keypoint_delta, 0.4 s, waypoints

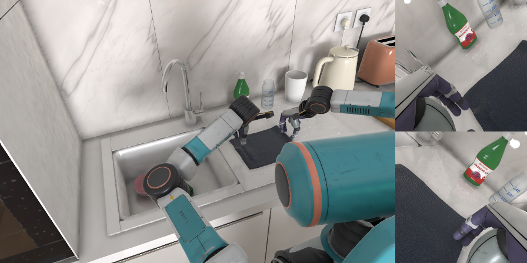R 297 695 876, -5 100 -4, -41 2 91, 37, tips 15 20 122, 24 72 123, 6 71 123, -9 32 78, -18 32 70. L 102 652 804, 5 100 0, 20 -1 -98, 29, tips 16 -24 121, 23 -68 122, 6 -68 122, -8 -31 76, -18 -32 69. Camera 1653, -5 60 80, 100 9 0

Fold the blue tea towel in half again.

R501500501498500504502500495t500502500i500500500m500501500r500499499l501500501 L523538514500501497497501507t499501501i500496500m500496501r499500502l500500502
